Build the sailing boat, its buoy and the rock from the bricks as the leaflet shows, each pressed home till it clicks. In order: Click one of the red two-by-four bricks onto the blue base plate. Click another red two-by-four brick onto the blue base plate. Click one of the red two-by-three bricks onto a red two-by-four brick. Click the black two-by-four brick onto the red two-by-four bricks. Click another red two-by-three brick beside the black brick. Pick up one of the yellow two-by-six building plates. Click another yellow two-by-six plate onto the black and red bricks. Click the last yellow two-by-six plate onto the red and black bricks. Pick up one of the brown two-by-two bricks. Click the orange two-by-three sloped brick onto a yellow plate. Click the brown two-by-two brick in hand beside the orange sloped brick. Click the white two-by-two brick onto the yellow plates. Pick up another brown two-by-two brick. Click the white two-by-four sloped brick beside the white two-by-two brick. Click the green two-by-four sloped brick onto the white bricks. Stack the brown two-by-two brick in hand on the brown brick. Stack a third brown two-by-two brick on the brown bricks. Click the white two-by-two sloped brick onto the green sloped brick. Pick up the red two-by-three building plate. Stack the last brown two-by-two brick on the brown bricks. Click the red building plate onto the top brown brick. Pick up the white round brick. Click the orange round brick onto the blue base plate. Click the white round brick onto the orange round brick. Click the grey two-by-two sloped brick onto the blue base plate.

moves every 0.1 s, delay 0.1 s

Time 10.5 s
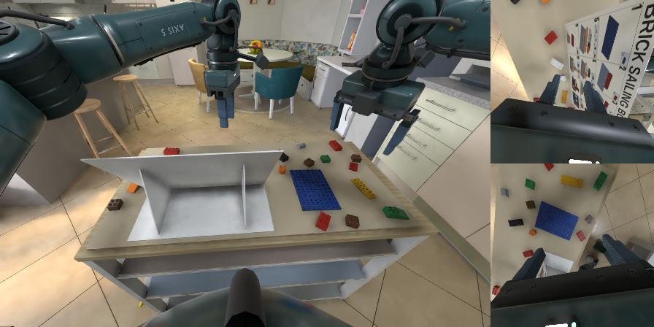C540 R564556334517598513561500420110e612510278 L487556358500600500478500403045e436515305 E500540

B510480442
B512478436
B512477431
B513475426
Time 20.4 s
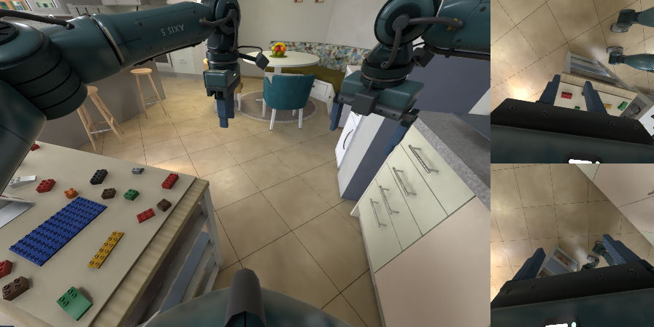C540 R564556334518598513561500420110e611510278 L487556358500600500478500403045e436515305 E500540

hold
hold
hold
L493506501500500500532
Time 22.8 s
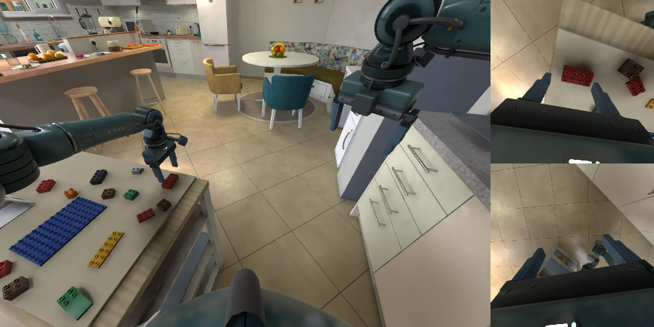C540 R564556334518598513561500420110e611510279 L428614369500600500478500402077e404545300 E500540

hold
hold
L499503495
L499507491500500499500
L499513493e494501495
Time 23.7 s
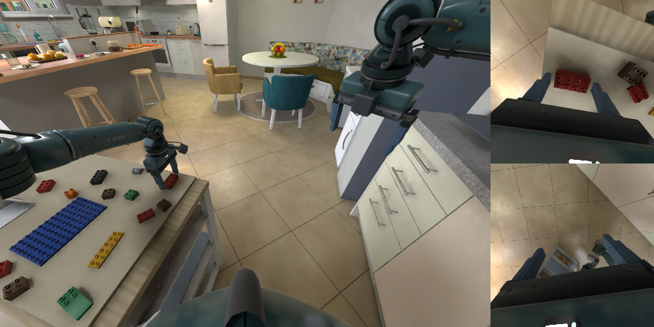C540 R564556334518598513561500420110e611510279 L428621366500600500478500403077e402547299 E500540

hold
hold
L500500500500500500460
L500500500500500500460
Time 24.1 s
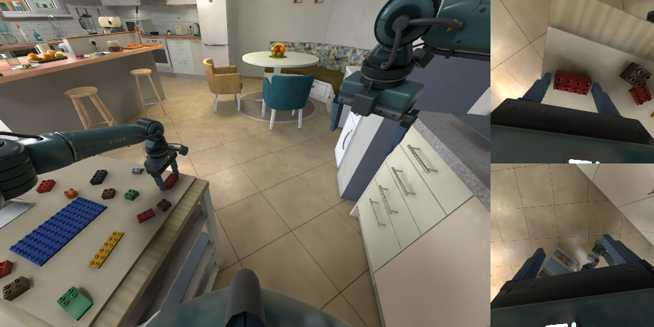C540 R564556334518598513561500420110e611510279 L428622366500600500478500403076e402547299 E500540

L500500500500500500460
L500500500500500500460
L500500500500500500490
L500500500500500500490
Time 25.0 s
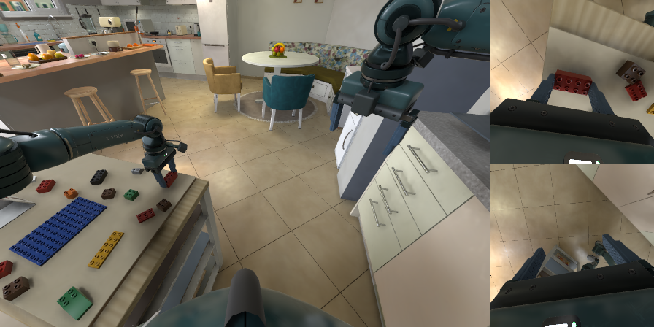C540 R564556334518598513561500420110e611510279 L427618366500600500479500402062e400545298 E500540

L474486483500485500500
L472488481500482500500
L471489481500481500500
L470490481499481500500
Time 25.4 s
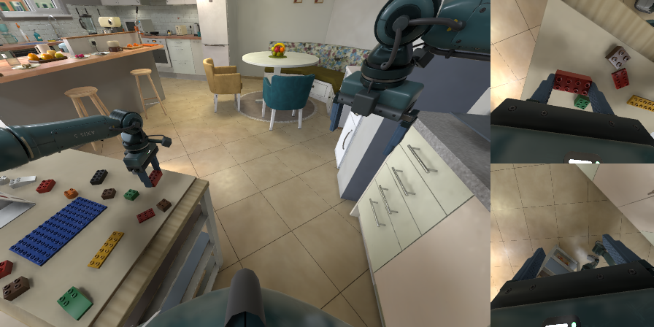C540 R564556334518598513561500420110e611510279 L415610358500600501504501400062e388541287 E500540

L470490481499481500500
L471489482499481500500
L471489481500481500500
L471490481500481500500
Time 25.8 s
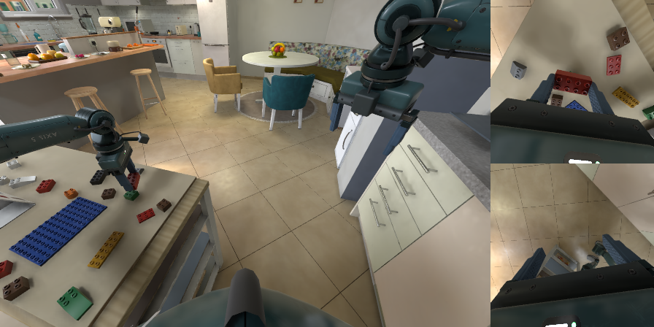C540 R564556334518598513561500420110e611510279 L404606350500600500529500404062e381539280 E500540

L471490481500481500500
L471490482499482500500
L471489482499482500500
L474491484500485500500
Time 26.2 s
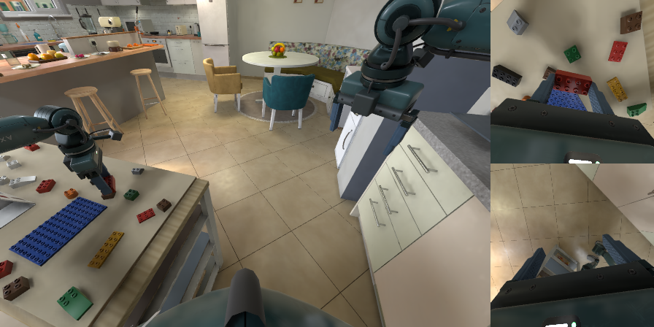C540 R564556334518598513561500420110e611510279 L391602342501600500555500417062e374538269 E500540

L480493488500492501500
L488496492500497501500
L496499497500499500500
hold
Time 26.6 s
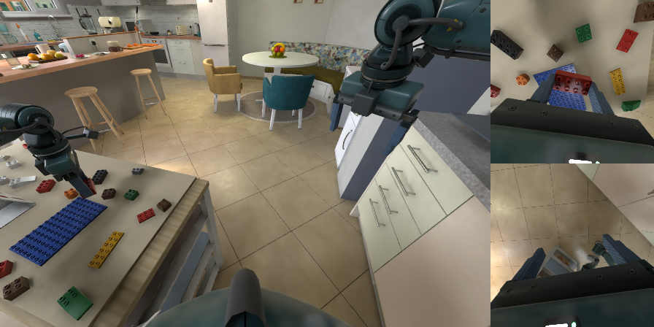C540 R564556334518598513561500420110e611510279 L382599336500600501567500426062e371539262 E500540

L500500500
hold
B501499500
B505497502
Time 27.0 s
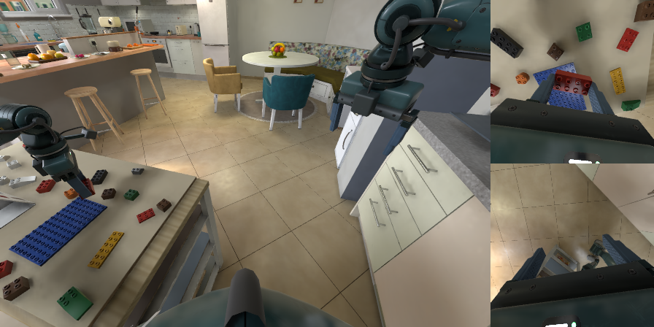C540 R564556334518598513561500420110e611510279 L382599336500600500567500426062e371539262 E500540

B512494506
B519490509
B525487511
B530484513
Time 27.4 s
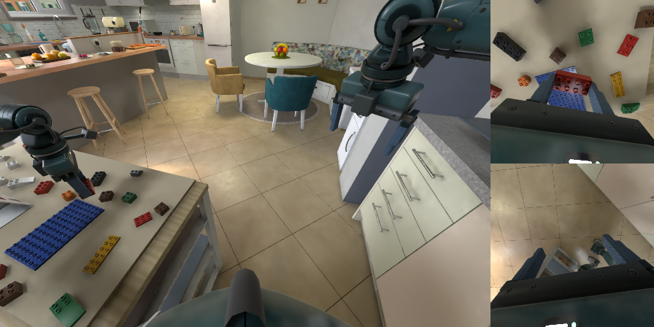C540 R564556334518598513561500420110e611510277 L382599336500600501567500426062e370539261 E500540

B535481516
B540478519
B545476521
B549474522
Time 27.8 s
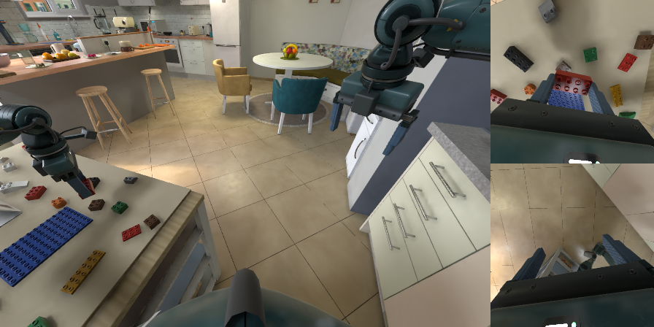C540 R564556334518598513561500420110e610510275 L382599336500600501567500426062e370539261 E500540

B553472524
B556470526
B559469527
B561468527
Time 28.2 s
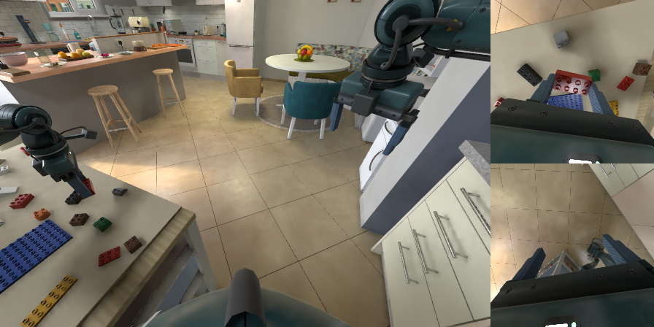C540 R564556334518598513561500420110e610510274 L382599336500600501567500426062e369539260 E500540

B563468528
B564467529
B563467529
B563467529
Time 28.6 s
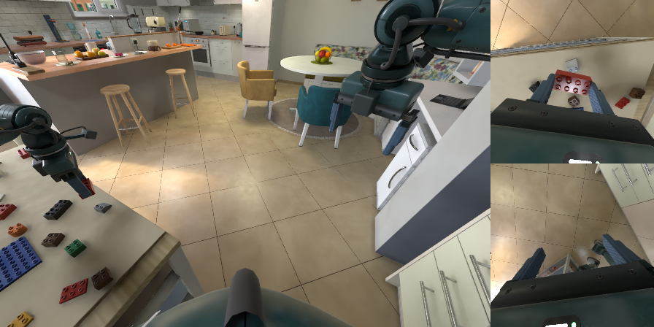C540 R564556334518598513561500420110e610510274 L382599336500600501567500426062e369539260 E500540

B561468528
B560469527
B558470526
B555471525
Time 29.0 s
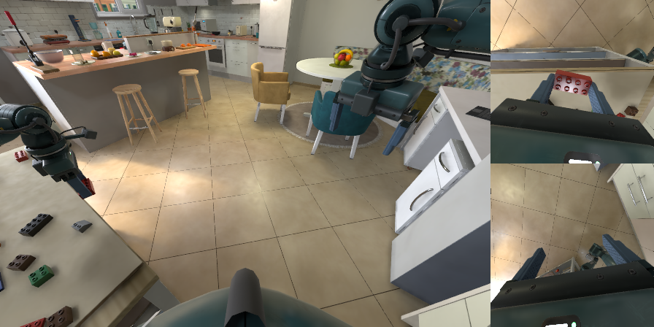C540 R564556334518598513561500420110e611510279 L382599336500600501567500426062e371539262 E500540

B551473523
B547475521
B543477520
B538480518
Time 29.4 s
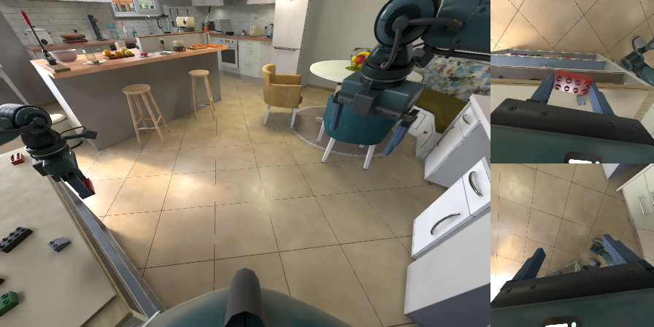C540 R564556334518598513561500420110e610510275 L382599336500600500567500426062e370539260 E500540

B532483515
B526486512
B520489509
B515492507
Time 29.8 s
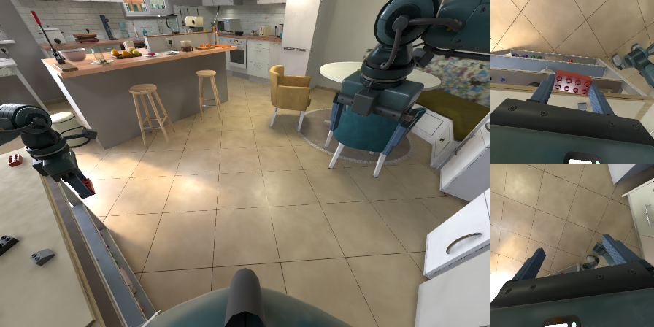C540 R564556334518598513561500420110e611510277 L382599336500600500567500426062e370538261 E500540

B509495504
hold
hold
hold
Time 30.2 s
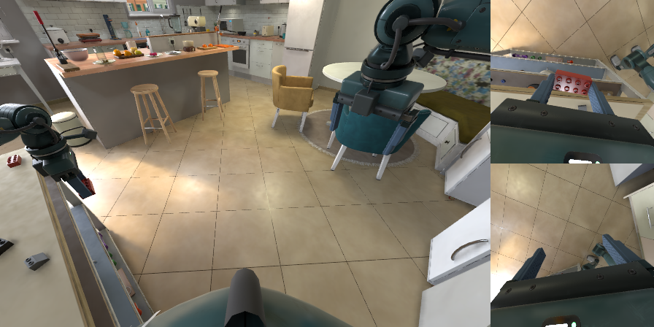C540 R564556334518598513561500420110e611510279 L382599336500600500567500426062e371539262 E500540

hold
hold
hold
B503499504
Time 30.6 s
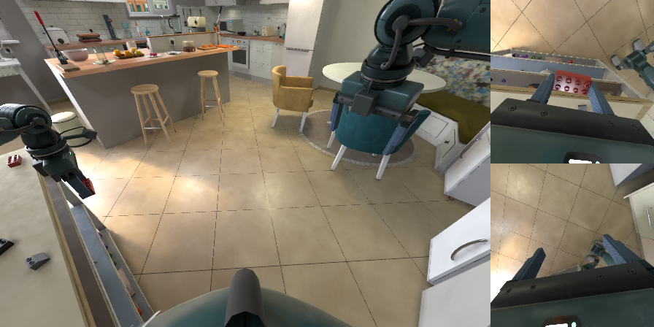C540 R564556334518598513561500420110e611510279 L382599336500600500567500426062e371539262 E500540

B509497511
B515495518
B521494524
B526493530
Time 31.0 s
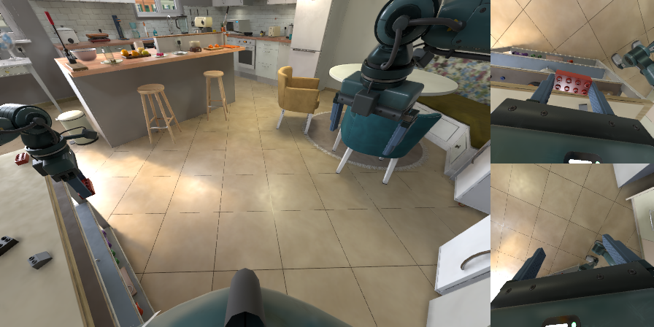C540 R564556334518598513561500420110e611510279 L382598336500600501567500426062e371539262 E500540

B531491537
B535490543
B540489548
B545488553
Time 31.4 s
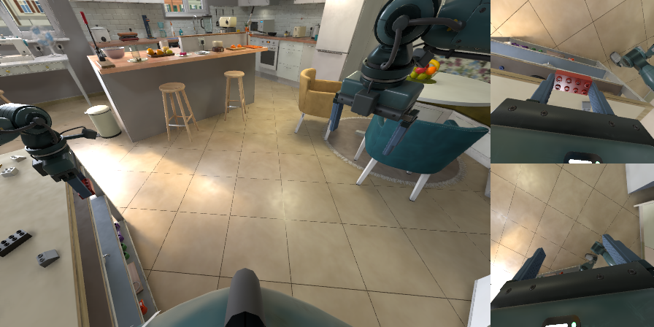C540 R564556334518598513561500420110e611510279 L382598336500600501567500426062e371539262 E500540

B549487558
B553486562
B557485567
B560485571
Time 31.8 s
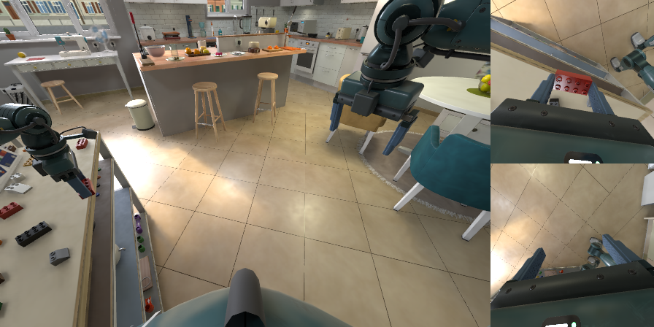C540 R564556334518598513561500420110e612510273 L382598336500600501567500426062e371539262 E500540

B562484574
B565484577
B567484580
B569484581
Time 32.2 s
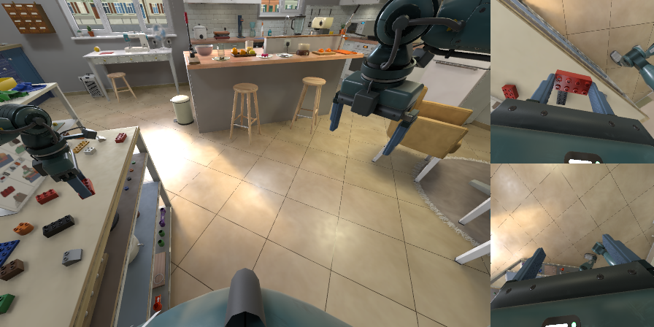C540 R564556334518598513561500420110e612510272 L382598336500600501567500426062e371539262 E500540

B570483583
B571483584
B571483584
B571483583
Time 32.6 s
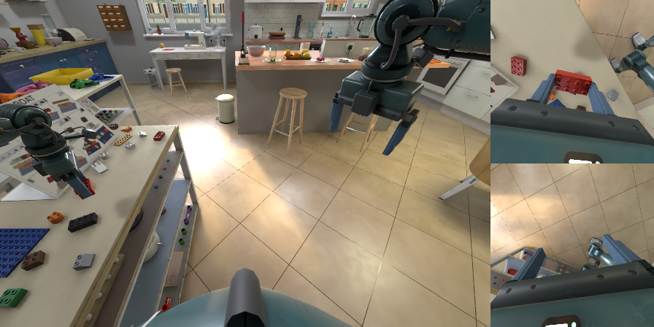C540 R564556334518598513561500420110e612510271 L382598336500600501567500426062e371539262 E500540

B570483582
B568483581
B567483580
B566484578
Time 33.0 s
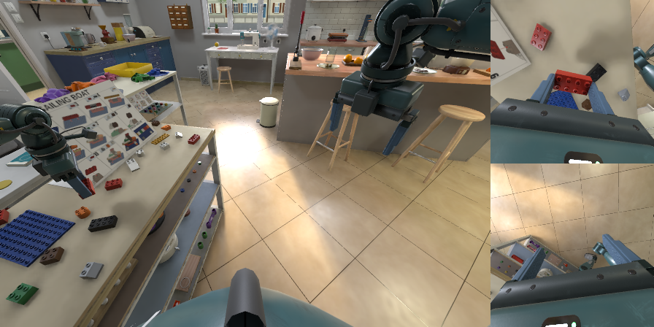C540 R564556334518598513561500420110e611510279 L382598336500600501567500426062e371539262 E500540

B563485574
B560485571
B556485567
B553486563
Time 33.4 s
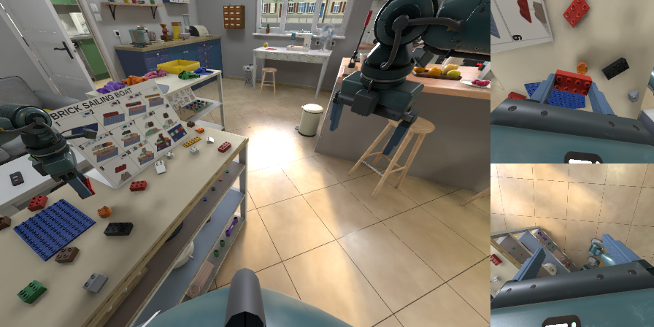C540 R564556334518598513561500420110e612510273 L382599336500600501567500426062e371539262 E500540

B549487559
B545488554
B540489548
B536490543
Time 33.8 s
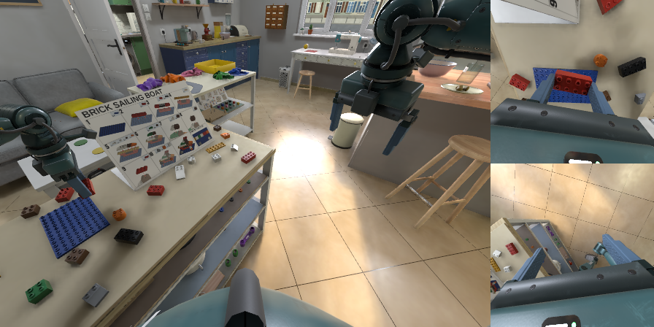C540 R564556334518598513561500420110e611510278 L382599336500600500567500426062e371539262 E500540

B531491537
B526492530
B520494524
B515495518
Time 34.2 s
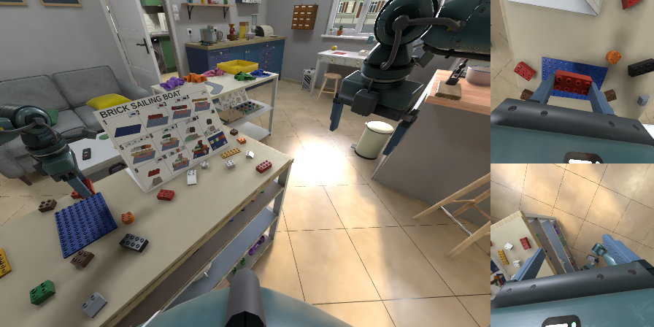C540 R564556334518598513561500420110e611510276 L382599336500600500567500426062e371539262 E500540

B509497512
hold
hold
hold
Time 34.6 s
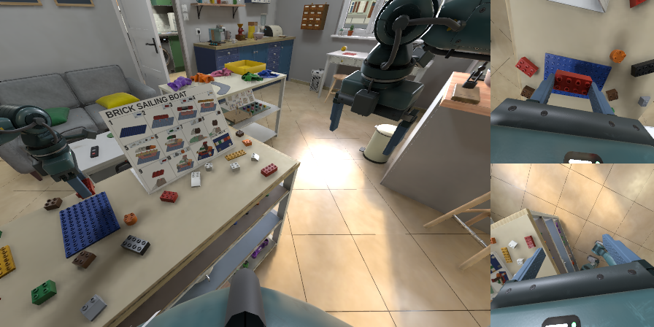C540 R564556334518598513561500420110e611510279 L382599336500600500567500426062e371539262 E500540

hold
hold
B502498503
B509493512
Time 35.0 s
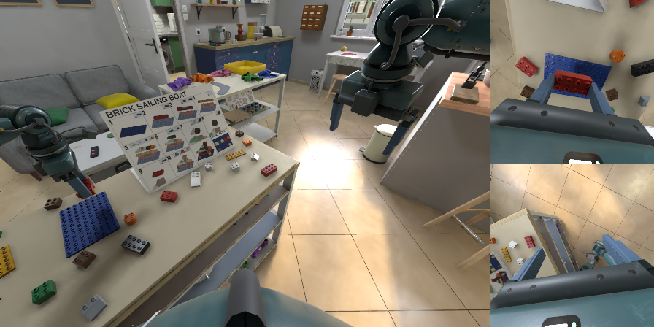C540 R564556334518598513561500420110e611510278 L382599336500600500567500426062e371539262 E500540

B520485526
B529478538
B535473546
B537472548
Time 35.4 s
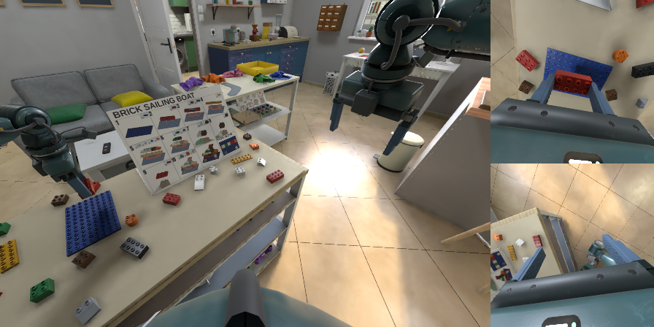C540 R564556334518598513561500420110e611510275 L382599336500600501567500426062e370539262 E500540

B535474545
B529478538
B520485527
B509493513
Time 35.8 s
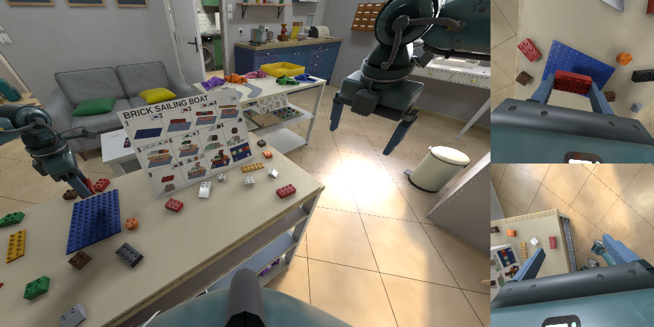C540 R564556334518598513561500420110e611510278 L382599336500600500567500426062e371538261 E500540

hold
hold
hold
hold
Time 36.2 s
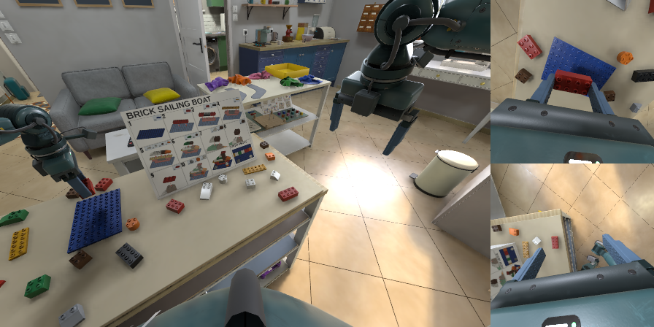C540 R564556334518598513561500420110e611510279 L382599336500600501567500426062e371539262 E500540

hold
hold
L500506501500502500500
L499513502500504500500
L498523502500508500500
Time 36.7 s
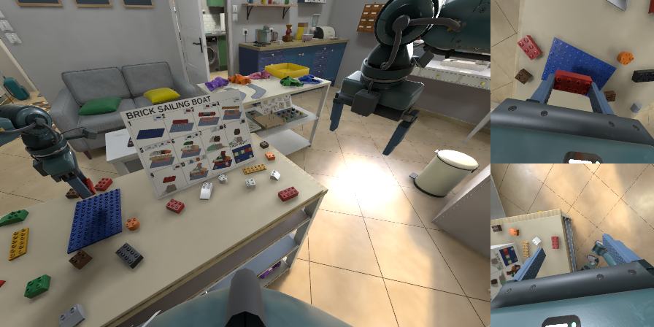C540 R564556334518598513561500420110e611510279 L382599336500600501566500425062e371539262 E500540

L498530503500512500500
L499531503500511500500
L499526502500507500500
L499517501500504500500
